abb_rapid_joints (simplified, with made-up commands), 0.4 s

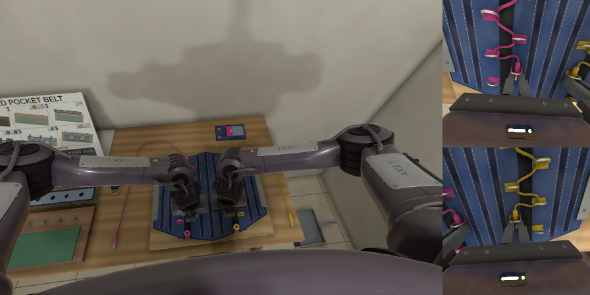R joints 61 24 -103 96 -67 -29 159, 345 -56 870, 0 0 -100, 1 -100 0, 8. L joints 68 23 -112 98 -62 -25 163, 343 65 870, 0 0 -100, 1 -100 0, 9. Torso joints 890. Base. Camera 128 -8 1590, 56 -7 -82, -12 -99 0
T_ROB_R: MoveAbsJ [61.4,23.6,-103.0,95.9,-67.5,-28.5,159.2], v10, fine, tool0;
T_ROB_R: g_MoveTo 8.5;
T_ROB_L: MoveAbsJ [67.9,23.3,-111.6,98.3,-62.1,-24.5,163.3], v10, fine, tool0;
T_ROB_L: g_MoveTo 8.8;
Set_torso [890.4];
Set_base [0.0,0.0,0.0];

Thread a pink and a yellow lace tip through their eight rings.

T_ROB_R: MoveAbsJ [60.4,24.4,-103.4,98.8,-67.8,-30.5,161.2], v30, fine, tool0;
T_ROB_R: g_MoveTo 0.3;
T_ROB_L: MoveAbsJ [67.0,23.7,-111.8,101.0,-62.6,-26.7,165.3], v30, fine, tool0;
T_ROB_L: g_MoveTo 0.2;
Set_base [0.1,-0.1,0.0];
